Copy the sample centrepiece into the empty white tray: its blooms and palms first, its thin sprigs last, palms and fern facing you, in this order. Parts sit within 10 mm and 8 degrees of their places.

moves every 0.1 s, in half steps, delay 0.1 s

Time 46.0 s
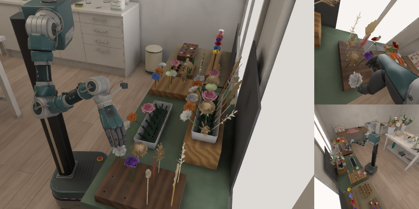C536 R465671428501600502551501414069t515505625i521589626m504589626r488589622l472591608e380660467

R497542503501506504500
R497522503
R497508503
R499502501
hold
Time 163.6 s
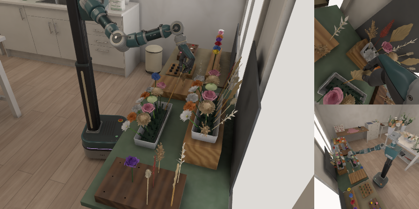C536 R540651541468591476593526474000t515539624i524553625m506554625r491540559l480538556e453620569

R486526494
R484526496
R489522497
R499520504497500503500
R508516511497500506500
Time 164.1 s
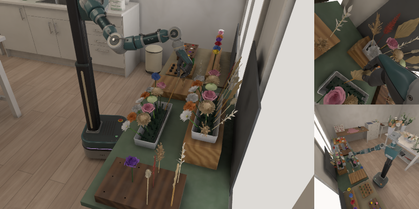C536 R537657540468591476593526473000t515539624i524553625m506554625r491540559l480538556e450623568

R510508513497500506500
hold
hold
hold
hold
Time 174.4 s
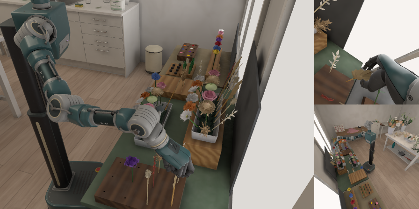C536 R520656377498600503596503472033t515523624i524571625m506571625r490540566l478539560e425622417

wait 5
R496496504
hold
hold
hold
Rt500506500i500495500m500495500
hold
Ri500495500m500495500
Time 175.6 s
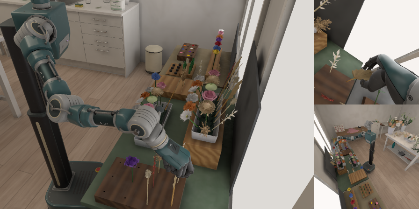C536 R520656377498600503596503472031t515524624i524570625m506570625r490540566l478539560e425622417

Rt500504500i500495500m500495500
Rt500504500i500495500m500495500
Rt500504500i500495500m500495500
Rt500504500i500495500m500495500
Rt500504500i500495500m500495500
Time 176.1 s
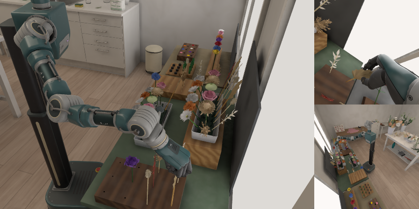C536 R520656377498600503596503472014t515532624i524561625m506561625r490540566l478539560e425622417

Rt500504500i500494500m500495500
Rt500504500i500494500m500495500
Rt500504500i499494500m500495500
Rt500505500m500495500
R497498503t500504499i499498499m500499499
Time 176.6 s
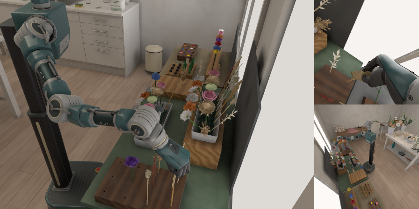C536 R520656377498600503596503472002t515537625i524553626m506554626r490540566l478539560e425622417

Rt501509497i499497498m500498498r500500498l501500498
Rt501512495i499495497m500496497r500500497
Rl501500497
Rt501511496i498493498m500494497r500500497
Rr500500497l500500498
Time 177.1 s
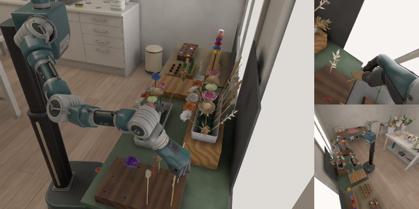C536 R520656377498600503596503472000t515539624i524553625m506554625r490540563l479539557e425622417

Rr500500497l500500498
hold
Rr500500497l500501498
Ri499494498l501499501
Rl501500501
hold
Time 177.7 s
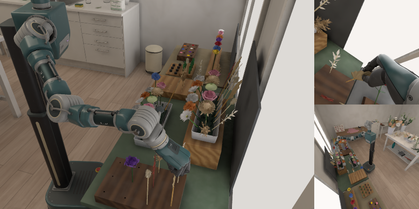C536 R520656377498600503596503472000t515538624i524552626m507553625r491540558l479539554e425622417

Rl501499501
Rl501499501
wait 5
R494498508497500497500
R491496514494500497500
R490486513
R493470507
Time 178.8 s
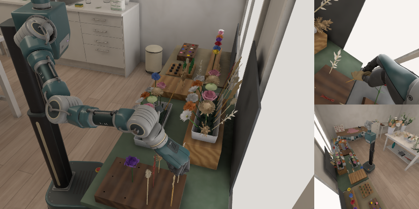C536 R520656378499600502596501472000t515538624i524552626m507553625r491540558l480538555e423624417

R497446503
R499424504
R497404506
R499394510501502501500
R501388518504504504500
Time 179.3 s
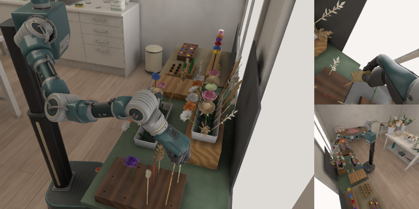C536 R520642379499600501596501472000t515538624i524552626m507553625r491540558l480538555e424619415

R505390528506504506500
R510398544507506507500
R514408559507506507500
R518426578507506507500
R522446593507506507500
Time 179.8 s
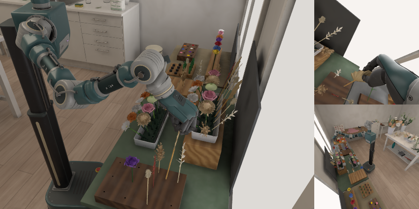C536 R522616387495600506594507468000t515538624i524552626m507553625r491540558l480538555e435606417

R523474603508508509500
R522494608508508509500
R519518608507506507500
R514532605507506507500
R508548602507506507500
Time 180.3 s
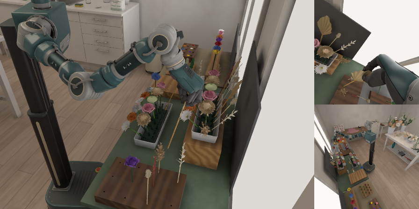C536 R528610412489599512592515463000t515538624i524552626m507553625r491540558l480538555e444605426

R504556598507506507500
R498562595507506507500
R494562593507506507500
R490560595506506506500
R487558598504504504500
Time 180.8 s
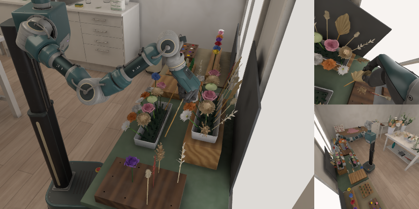C536 R529624436484597519588523459000t515538624i524552626m507553625r491540558l480538555e446617435

R482552599503502503500
R478546600
R475540600
R474536599501500501500e493534532
R475528586
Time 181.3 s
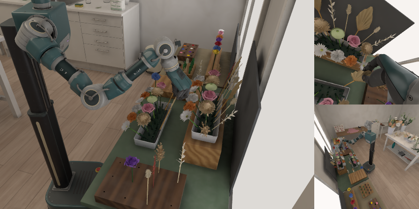C536 R525637461482596521587525457000t515538624i524552626m507553625r491540558l480538555e444629445

R480520568
R486510548
R490506530
R493502516
hold
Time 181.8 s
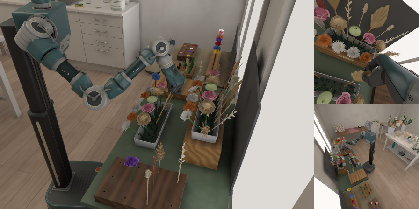C536 R521642477482596521587526457000t515538624i524552626m507553625r491540558l480538555e443634451

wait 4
R499498501
hold
R499500501
hold
hold
hold
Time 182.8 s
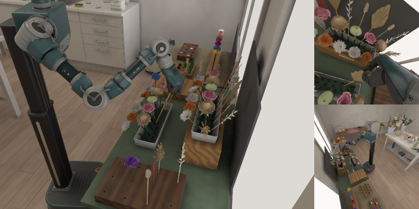C536 R521642477482596521587526457000t515538624i524552626m507553625r491540558l480538555e443634451

R500502503501502496500
R500506503503504494500
R500512503503504494500
R500514503503504494500
R500510503
hold
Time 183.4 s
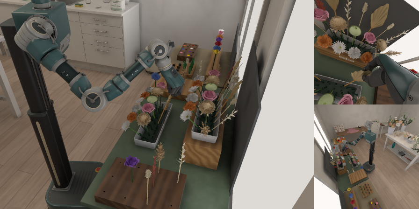C536 R522644477485596523586524456000t515538624i524552626m507553625r491540558l480538555e441637451

hold
R497500503
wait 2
R497500503
R499500504501500501500
hold
R497500503
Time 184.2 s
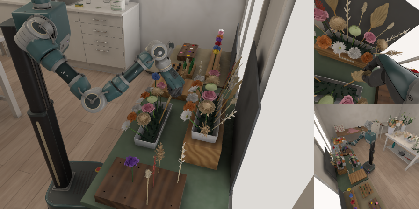C536 R522645477487596524586523455000t515538624i524552626m507553625r491540558l480538555e441637451

hold
hold
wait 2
R496500504
R496506504
R496512504
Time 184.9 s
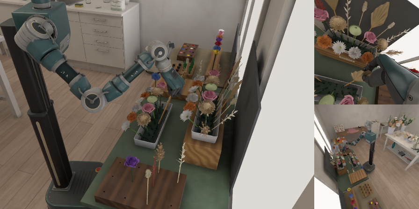C536 R522645477486596525586524455000t515538624i524552626m507553625r491540558l480538555e441637451

R494518506
R493522507
R491526508
R490528510
R489528511
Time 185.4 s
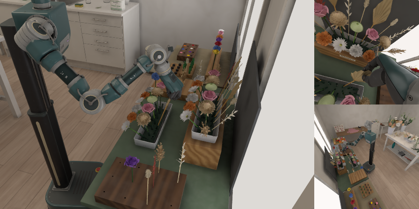C536 R521650478486596525586524455000t515538624i524552626m507553625r491540558l480538555e438640452

R493524510
R501520501504500501500
R509514492506500503500
R506506492504500504500
hold
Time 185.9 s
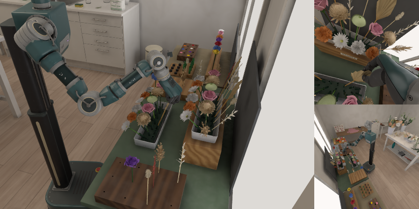C536 R520656479485595526586526456000t515538624i524552626m507553625r491540558l480538555e436642452

R497498503500500500500
hold
hold
Rt501506498i499497499m500497499l500500501
Rt501500500i500499500m500499500l500500501
